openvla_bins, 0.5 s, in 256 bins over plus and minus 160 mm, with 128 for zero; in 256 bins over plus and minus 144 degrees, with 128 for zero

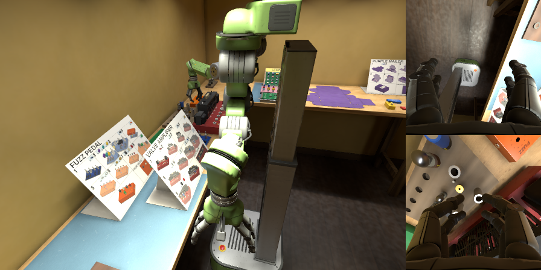R -61 -271 1614, 5 86 50, 89 -26 36, 31, tips 18 -24 147, 18 23 147, -18 24 147, -18 -23 146. L 54 268 555, 4 86 51, -98 -6 17, 126, tips 18 74 147, 18 -74 147, -18 -74 147, -18 74 147. Base. Camera 722, -4 -86 -51

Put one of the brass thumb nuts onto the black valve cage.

135 134 146 128 126 127 62 128 128 128 128 128 128 128 128 128 128 128 128 128 128 128 128 128 128 255 128 128 128 128 128 128 128 128 128 128 128 128 128 128 128
